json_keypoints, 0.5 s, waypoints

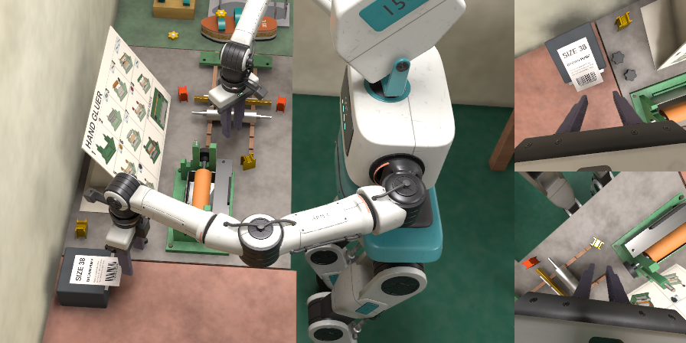R 401 -158 123, 0 0 -100, 74 67 1, 28. L 619 240 115, 0 0 -100, -26 -96 0, 61. Base. Camera 407 1136 1616, -4 -61 -79, -100 -1 5
{"right": {"points": [400.3, -158.3, 242.7, 383.1, -174.0, 122.6, 418.7, -141.7, 122.9]}, "left": {"points": [619.3, 240.2, 235.0, 608.2, 201.3, 115.0, 629.7, 279.6, 115.1]}, "base": [0.0, 0.0, 0.000]}

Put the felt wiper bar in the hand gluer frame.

{"right": {"points": [400.7, -293.3, 207.9, 394.8, -317.0, 88.0, 407.6, -270.6, 87.9]}, "left": {"points": [619.4, 240.0, 234.9, 608.3, 201.3, 114.8, 629.8, 279.6, 115.0]}, "base": [0.0, 0.1, 0.000]}
